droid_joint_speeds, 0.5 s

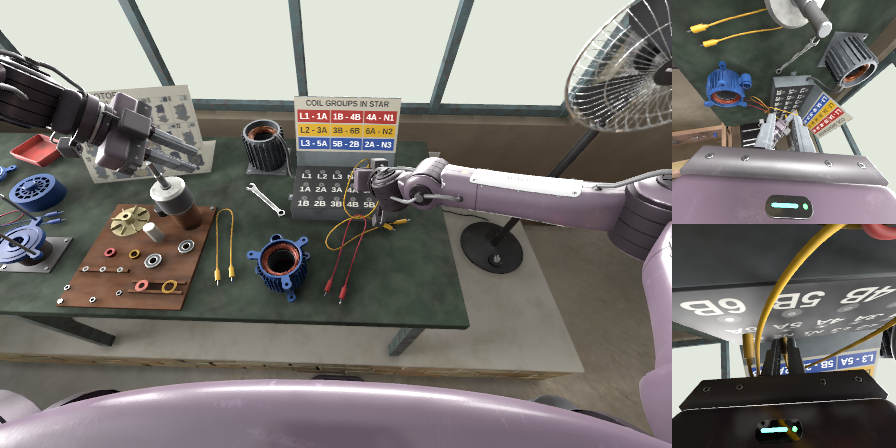R joints 79 33 -105 92 -19 -45 117, 665 -65 66, 82 14 -56, -13 99 6, 9. L joints 118 80 -108 104 -62 32 35, 507 287 240, 28 -61 -74, 95 10 28, 24. Torso joints 635. Base. Head 2 55. Camera 127 4 587, 58 2 -82, 4 -100 0

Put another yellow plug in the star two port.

[0.00, 0.01, 0.01, 0.01, 0.00, 0.01, 0.01, 0.82, 0.00, 0.01, 0.00, 0.01, 0.00, 0.00, 0.00, 0.79, 0.000, 0.000, 0.000, 0.000, 0.00, 0.00]
